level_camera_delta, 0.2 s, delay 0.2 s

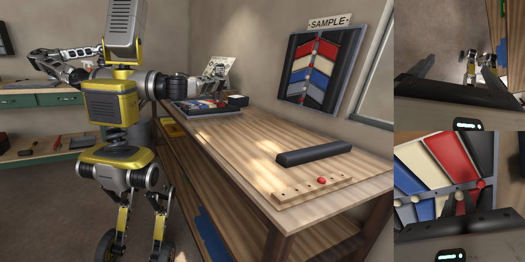R 154 293 1279, 0 100 0, 93 0 37, 20. L -531 206 1121, 0 100 0, 98 0 -21, 110. Base. Camera 364, 1 39 92, 100 -3 0

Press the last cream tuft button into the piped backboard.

R493507504500499500480 L500500500 B500500500
